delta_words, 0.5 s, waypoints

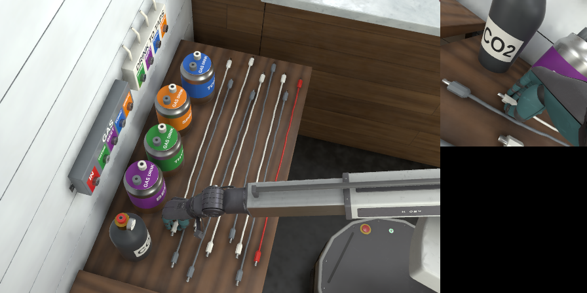R -144 1378 490, -10 99 -10, -96 -7 28, 15, tips 15 30 123, 23 62 123, 6 59 124, -8 31 78, -19 32 71. Base. Camera 2155, 0 87 49, 100 0 0

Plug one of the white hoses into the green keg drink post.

R down 2 close 15t500506498i500496499m500498498r500500499l501500500 B500500500
